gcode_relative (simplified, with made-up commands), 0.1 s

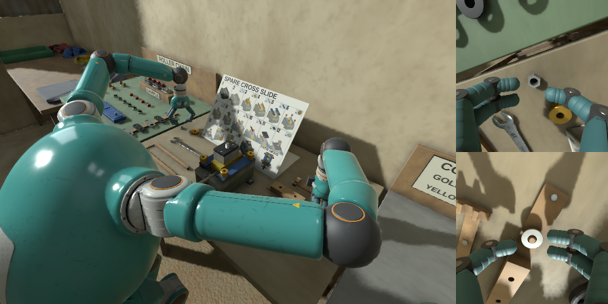R 486 -410 860, 0 0 -100, -87 -49 0, 36, tips 0 -27 129, 12 26 130, -12 26 130. L 504 310 872, -7 3 -100, 92 -39 -8, 30, tips 0 25 130, 12 -23 131, -12 -23 131. Base. Camera -59 -533 1453, 58 54 -61, 69 -72 2

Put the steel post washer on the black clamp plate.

T1 G91 G1 X0.1 Y-0.2 Z-2.6 A0.0 B0.1 C-0.2 S36.6
T2 G91 G1 X0.0 Y0.0 Z0.0 A0.0 B0.0 C0.0 S30.0
